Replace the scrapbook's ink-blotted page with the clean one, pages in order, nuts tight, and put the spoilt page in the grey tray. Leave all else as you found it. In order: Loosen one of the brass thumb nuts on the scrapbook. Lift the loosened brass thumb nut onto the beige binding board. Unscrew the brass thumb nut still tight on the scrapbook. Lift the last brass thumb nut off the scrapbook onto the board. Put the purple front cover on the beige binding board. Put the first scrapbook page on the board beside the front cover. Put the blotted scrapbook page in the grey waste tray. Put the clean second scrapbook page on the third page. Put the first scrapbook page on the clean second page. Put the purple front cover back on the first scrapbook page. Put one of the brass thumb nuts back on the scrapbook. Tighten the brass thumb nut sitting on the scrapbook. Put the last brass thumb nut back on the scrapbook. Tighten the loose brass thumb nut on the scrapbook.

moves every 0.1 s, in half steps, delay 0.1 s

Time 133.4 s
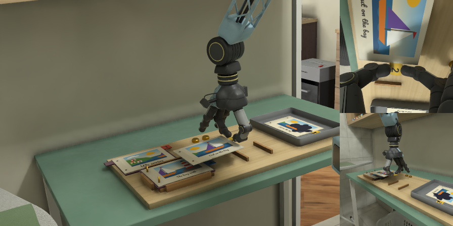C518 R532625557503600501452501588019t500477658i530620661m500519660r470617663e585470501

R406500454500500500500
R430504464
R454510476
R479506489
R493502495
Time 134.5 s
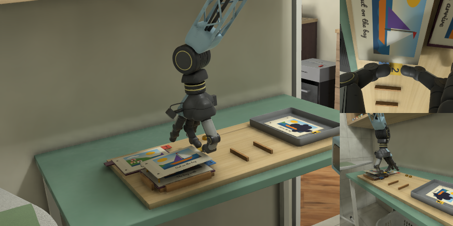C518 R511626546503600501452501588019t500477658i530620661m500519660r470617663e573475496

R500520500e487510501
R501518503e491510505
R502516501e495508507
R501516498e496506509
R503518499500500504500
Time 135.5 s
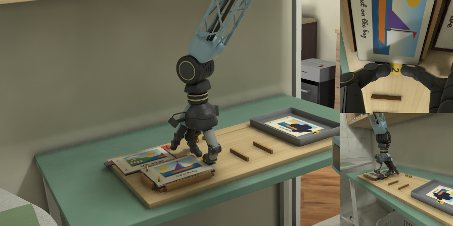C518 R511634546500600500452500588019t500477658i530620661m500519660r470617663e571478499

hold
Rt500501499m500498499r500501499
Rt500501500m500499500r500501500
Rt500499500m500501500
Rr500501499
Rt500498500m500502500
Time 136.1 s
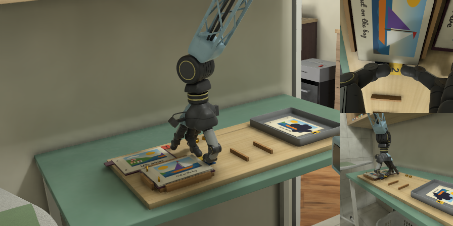C518 R511634546500600500452500588020t500476658i530620661m500519660r470617664e571478499

Rt500498500m500502500
Rt500497500m500502500
Rt500497500
Rm500501500
Rt500498500
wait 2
R498476504t500498500m500502500
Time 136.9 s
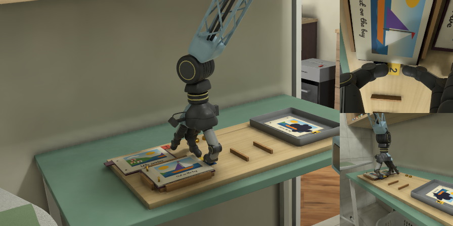C518 R511634546500600500452500588026t500472657i530620661m500522660r470617663e571478499

R491456511t500496500i500502499m500504500r500503498
R474454537500502500500i500503497m500504500r500505496
R457474562t500499500i500503497m500503500r500505495
R437492588500504500500t500502500i500503497r500504497
R430498599500504500500i500505496
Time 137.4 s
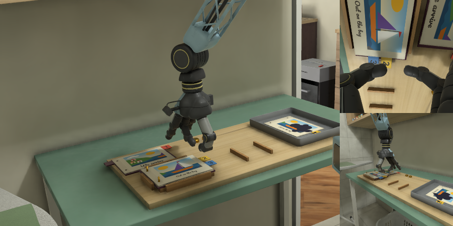C518 R506626553500600500453500588033t500469657i530620661m500526660r470622660e572478500

R426500604500504500500r500504497
R426502604502504501500
R433508591502504501500
R447514575502504501500
R467528547
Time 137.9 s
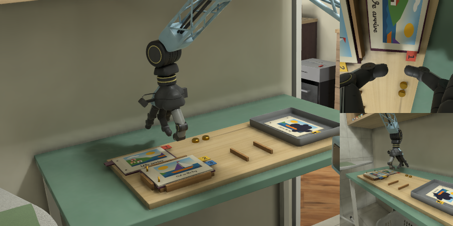C518 R488626578501600499456501590032t500471657i530625657m500526660r470624658e561495513

R484536522
R496526505501500503500
hold
R500500500
hold
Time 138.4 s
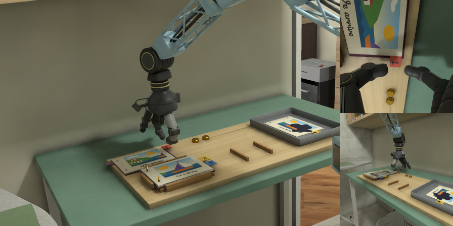C518 R484632584500600500457501590032t500471657i530625657m500526660r470624658e558504518

hold
R500514500
R500526500
R501532498500502500500
R500524500
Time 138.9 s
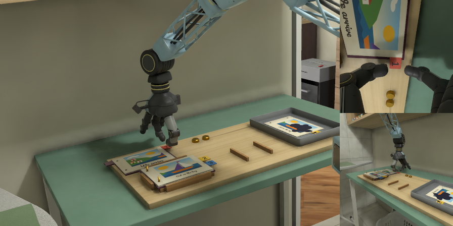C518 R483635584500600500457500590032t500471657i530625657m500526660r470624658e557505519

R500514500
R500506500
hold
hold
hold
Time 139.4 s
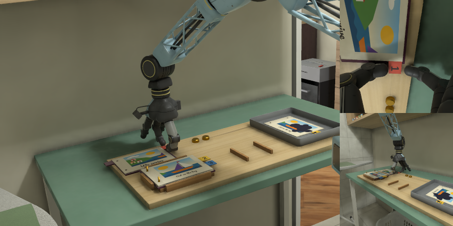C518 R483638584500600500458500591032t500471657i530625657m500526660r470624658e556507519

Rt500501500m500499500
Rt500504500m500495500
hold
Rt500504500m500495500
Rt500503500m500495500
Rt500503500m500496500
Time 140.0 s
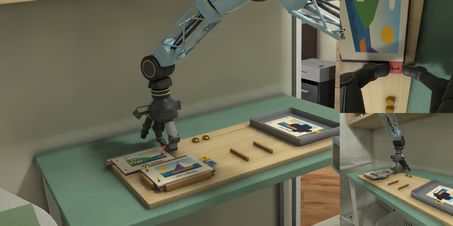C518 R483638584500600500458500591023t500475658i530625657m500521660r470624658e556507519

Rt500499500m500499500
Rt500501499i500498502m500496498r500499500
Rt500503499i500496503m500494498r500498501
Rt500503499m500495498r500498501
Rt500503499i500497503r500501499
Ri500496503
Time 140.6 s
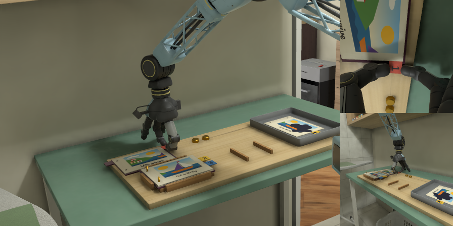C518 R483638584500600500458500591020t500476658i530621660m500519660r470617664e556507519

Rt500503499m500495498
Rr500504497
R500494500
R500482500
R503462497
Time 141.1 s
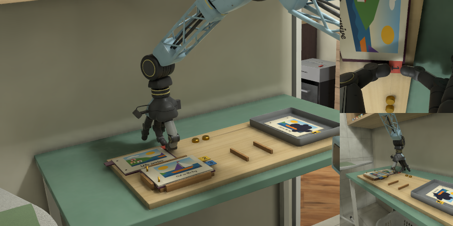C518 R483638584500600500458500591018t500476658i530617663m500518659r470619662e556507519

R508442492
R522440474
R543456449501500498500
R561474426
R571486413500498496500
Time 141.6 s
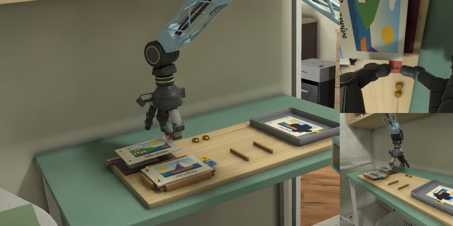C518 R489626577500600501458500591018t500476658i530617663m500518659r470620661e561496514

R575496410500498496500
R574500412500500496500e528442443
R562502424500500496500
R547506446t500504498m500496499
R526508470
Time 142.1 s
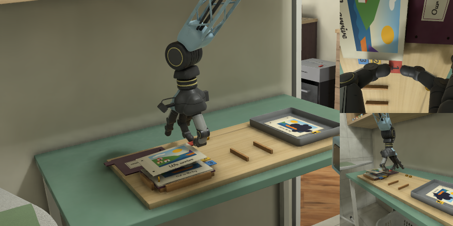C518 R506626556503600502457500590018t500476658i530617663m500518659r470620661e569480500

R512504488
R502500496
hold
hold
R500504500
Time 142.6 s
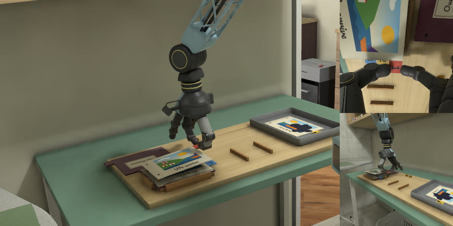C518 R509627554504600501457501590018t500476658i530617663m500518660r470620661e571478499

R500510500
R500516500
R500516500
R500514500
R500514500499500502500
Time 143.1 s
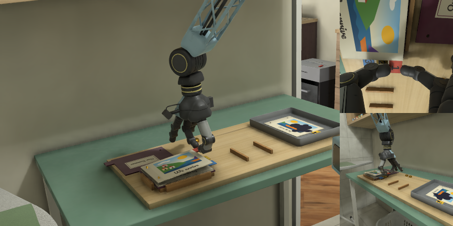C518 R509630554504600501457501590018t500476658i530617663m500518660r470620661e569479499

R502516501498500506500
R504516500499500508500
R502510501
hold
hold
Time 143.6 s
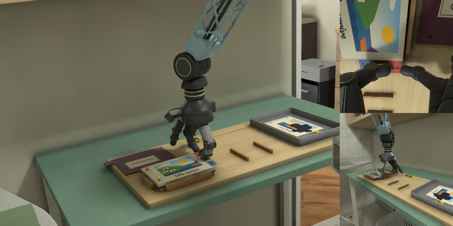C518 R509633554500600500457500590018t500477658i530617663m500518660r470620661e570480502

hold
Rt500502499m500497499
Rt500501500m500499500
Rt500499500m500501500
hold
Rt500498500m500502500
Rt500498500
Rt500497500m500503500
Rt500497500
Rt500497500
hold
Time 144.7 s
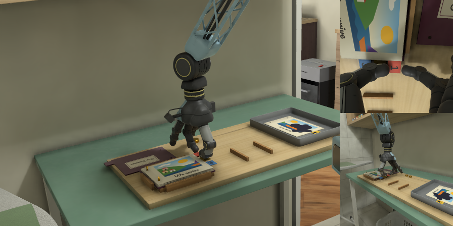C518 R509633554500600500457500590024t500474658i530617663m500521660r470620661e570480502

Rt500501500i500504497m500502500r500502498
Rt500502500i500506496r500504497
Ri500506495r500504496
Rr500504496
hold
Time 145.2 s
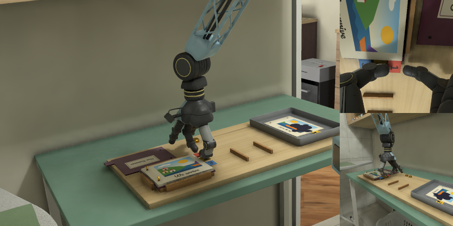C518 R508633554500600500457500590026t500474658i530623659m500523660r470622659e570480502

Ri500501499
R500488500t500497500i500501499m500503500
R494466500
R471456503
R436468508
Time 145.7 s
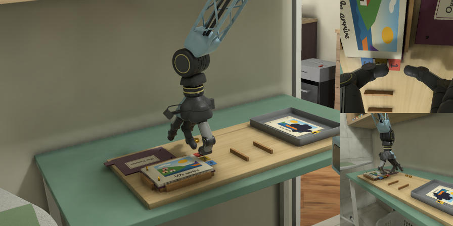C518 R508629554500600500457500590031t500472658i530624657m500526660r470624657e571479501

R403488514
R383498516
R376500515
R374500516
R374502516
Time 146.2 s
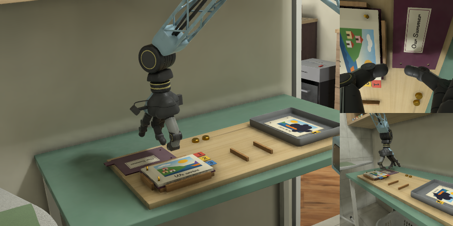C518 R482626557501600500457500590032t500471658i530624657m500526660r470624657e560489502

R372500516
R379500514
R388502514
R397504513
R407510511
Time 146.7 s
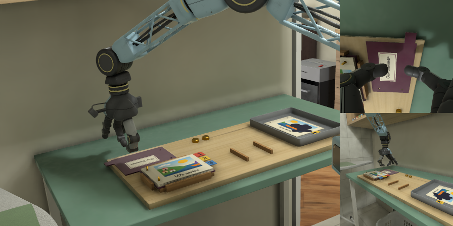C518 R451626561501600500457501590032t500471658i530624657m500526660r470624657e544511505

R422518511
R451530508
R479536504
R495526502
hold
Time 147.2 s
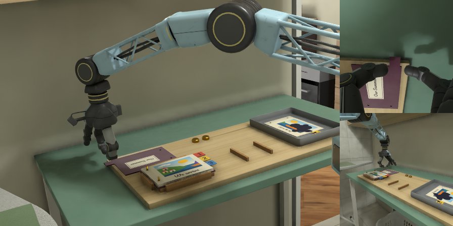C518 R438633562500600500457500590032t500471658i530624657m500526660r470624657e535533508

hold
hold
hold
R502500501
R504510500
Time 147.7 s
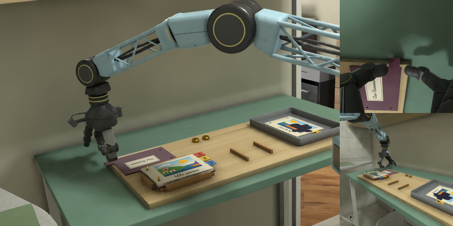C518 R437633562500600500457500590032t500471658i530624657m500526660r470624657e535534508

R507520499
R505526498
R503522499
R502512501
R502504501
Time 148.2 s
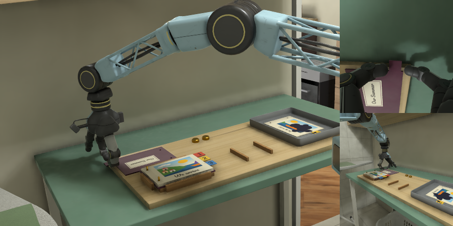C518 R438638562500600500457500590032t500471658i530624657m500526660r470624657e535535508

hold
hold
Rt500503500m500498500
Rt500507500m500495500
Rt500506500m500495500
Rm500495500
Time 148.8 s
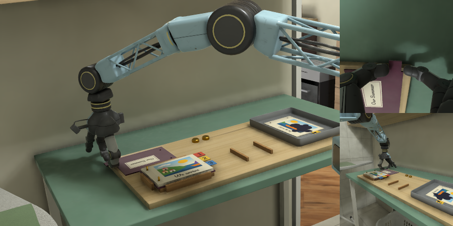C518 R438638562500600500457500590025t500475658i530624657m500523660r470624657e535535508

Rt500502500m500495500
Rt500502500m500495500
Rt500498500m500499500
Rt500505497i500497503m500489494r500497503
Rt500512493i500494505m500479487r500493506
Rt500518489i500493506m500471480r500493506
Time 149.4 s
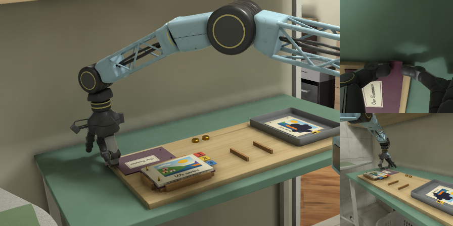C518 R438638562500600500457500590019t500477658i530623658m500519660r470623658e535535508

Ri500492506r500492506
Rt500519489i500492506m500469480r500492506
Ri500492506r500492506
Ri500492505r500492505
Ri500492505r500492505
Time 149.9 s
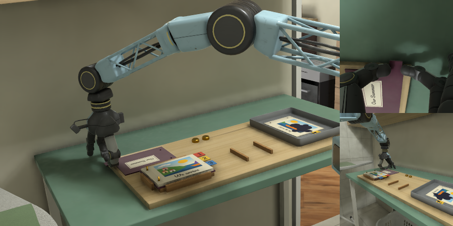C518 R438638562500600500457500590019t500477658i530611667m500519661r470611668e535535508

Rt500520488i500492505r500492505
Ri500492505r500492505
Ri500492504r500494503
hold
hold
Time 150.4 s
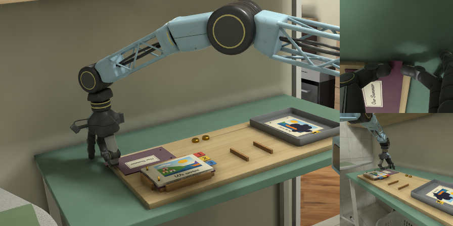C518 R438638562500600500457500590019t500477658i530599675m500519661r470599675e535535508

R500486500i500497501r500497501
R501470498
R505446498
R516436494500496500500
R528442490498474499500
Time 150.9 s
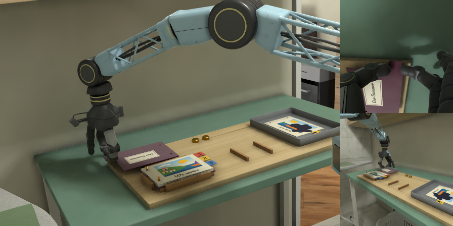C518 R439631562499600500457500590019t500476659i530595676m500518661r470596676e536531507

R541458485498448499500
R556476480497430497500
R565486475497424497500
R568494472497422497500
R570498473498422499500
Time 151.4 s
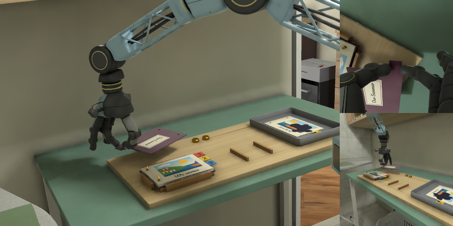C518 R451624557501600499418501558019t500476659i530595676m500518661r470596676e545513507

R572500474499420497500e546438504
R572498474497420497500e546444504
R570498473497422497500e546450509
R572498474497422497500
R572498474500422496500
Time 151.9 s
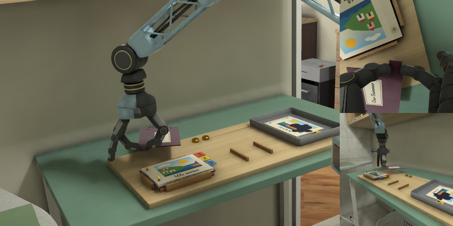C518 R469624550502600499400502491019t500476659i530595676m500518661r470596676e557497509

R571498471500420496500
R571498471499422497500
R572498474499422497500
R572498474501422498500
R570498473502420496500
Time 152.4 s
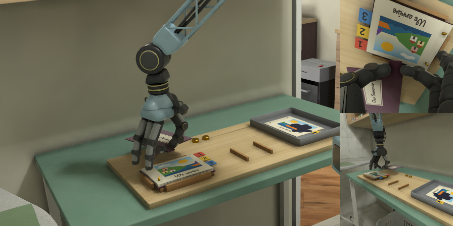C518 R487623544504600502429504429018t500476659i530595676m500518661r470596676e570486512

R570498473502422496500
R572498474501422498500
R573500472501422498500t500521486m500471480r500499501
R573500472501422498500
R570498473501422498500
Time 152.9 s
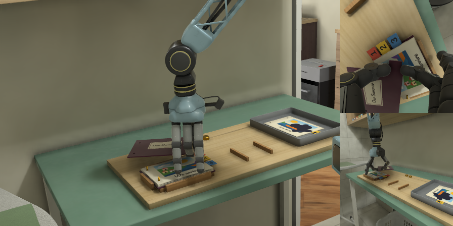C518 R505623537502600507492507401018t500476659i530595676m500518661r470596676e584476513

R569500475501424498500
R556508480500440500500
R538516486500460500500
R518514494500480500500
R505506498
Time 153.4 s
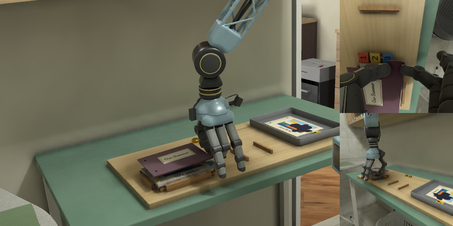C518 R518626532499600508543508410018t500476659i530595676m500518661r470595677e596471514

R500500500
hold
hold
R501504498496502498500
R501510498494502498500
R502516501m500471481r500500499
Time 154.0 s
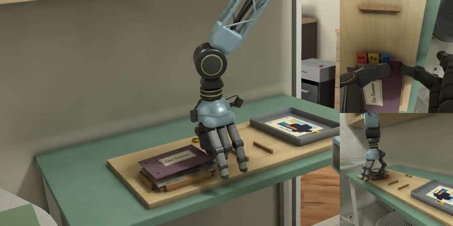C518 R518626531499600507543507410018t500476659i530595676m500518661r470595677e596472515

R502514501
R501514498
R500514500498500499500
R500514500494500500500
R501512503488500502500
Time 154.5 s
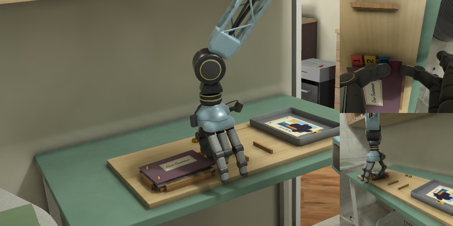C518 R519630531501600505543504410018t500476659i530595676m500518661r470595676e594474518

R501508503
hold
R499500497
hold
hold
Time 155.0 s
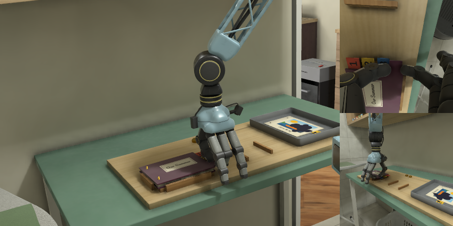C518 R519632531500600500543500410018t500477659i530595676m500518661r470595676e595476522

Rt500511494m500484492
Rt500499500m500499500
Rm500501500
Rt500499500
Rt500499500m500502500
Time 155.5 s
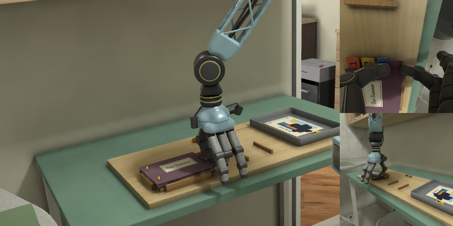C518 R519632532500600500543500410019t500476659i530595676m500518662r470595676e595477522

Rt500497500i500512494m500504500r500512494
Ri500517491m500505499r500520489
Rt500499500i500517490m500503499
Rt500500499i500516489r500515490
Ri500513490r500512491
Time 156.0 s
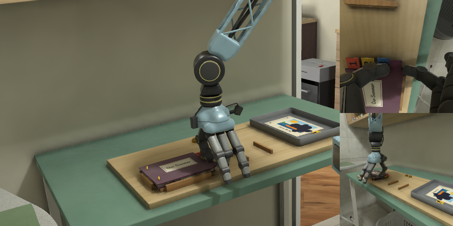C518 R519632531500600500543500410026t500474659i530610668m500523661r470612667e595477522

Ri500510492r500509493
hold
Rr500502498
hold
Ri500501499
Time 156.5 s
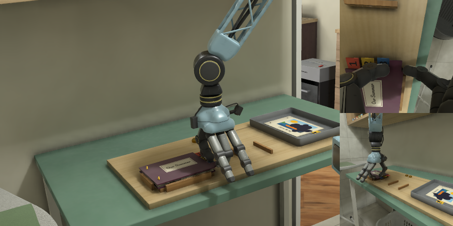C518 R519632532500600500543500410026t500474658i530624658m500523661r470624658e595477522

R500496500t500499500m500502499r500503497
R500478504500506500500t500496500m500504499
R499460513500514500500e514482482
R497464529500540500500e506484481
R493482543500564500500e491494485
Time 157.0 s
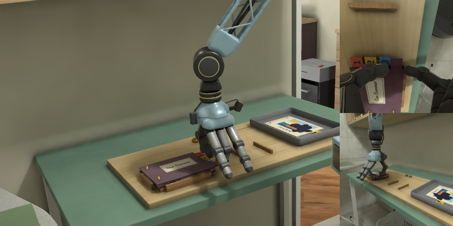C518 R518628533500600500539500408031t500472658i530625657m500526660r470622659e597475521

R491498553500578500500
R490500554500580500500
R492500555500580500500
R492500555501580498500
R491500557501580498500
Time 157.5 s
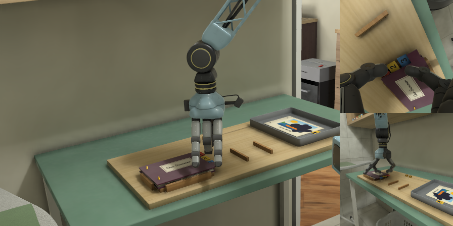C518 R516626545500600499476499403034t500470658i530625657m500527660r470622659e594475518

R489498556502578501500
R492500555502578501500
R493500553502580501500
R492500555501580498500
R491500557503580499500
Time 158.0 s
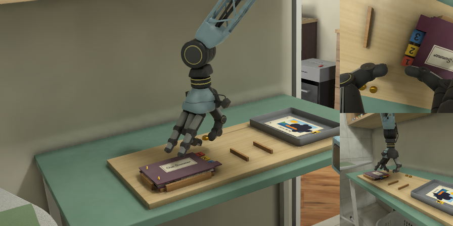C518 R514626559500600499419500441034t500470658i530625657m500527660r470622659e588477518

R489500556502578501500
R490500554502578501500
R492500555500580500500
R492500555500580500500
R492500555502580501500e466522494
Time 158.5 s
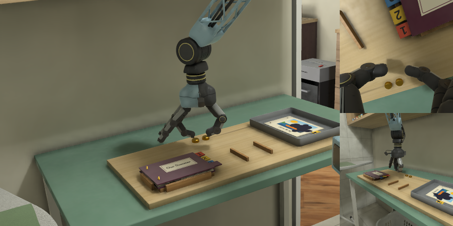C518 R512626573500600499400500508034t500470658i530625657m500527660r470622659e581482518

R492500555503578499500
R490498554503578499500
R491500553502578501500
R493506549502578501500
R494514541500572500500
